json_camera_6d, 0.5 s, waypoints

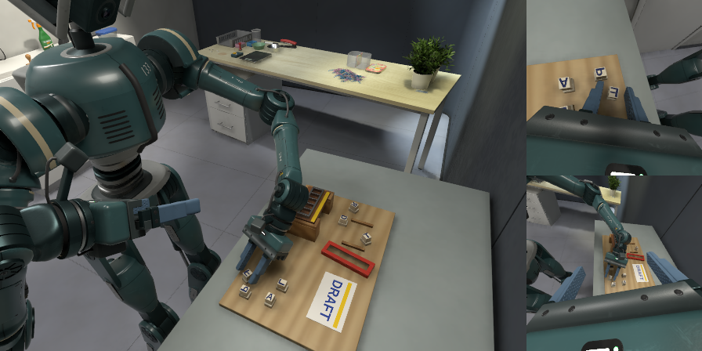R -150 47 489, 58 -10 81, 81 -5 -59, 110. L -36 224 747, -47 87 16, -63 -46 62, 38. Base. Camera 675, -4 -79 -61
{"right": {"position": [-0.150, 0.047, 0.489], "rotation": [-0.096, -0.994, -0.054, 0.808, -0.046, -0.588], "gripper": 0.110}, "left": {"position": [-0.036, 0.224, 0.747], "rotation": [-0.614, -0.194, -0.765, -0.632, -0.460, 0.623], "gripper": 0.038}, "base": [0.000, 0.000, 0.000]}

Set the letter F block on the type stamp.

{"right": {"position": [-0.150, 0.047, 0.489], "rotation": [-0.096, -0.994, -0.054, 0.808, -0.046, -0.588], "gripper": 0.110}, "left": {"position": [-0.035, 0.224, 0.745], "rotation": [-0.614, -0.193, -0.765, -0.633, -0.459, 0.624], "gripper": 0.000}, "base": [0.000, 0.000, 0.000]}
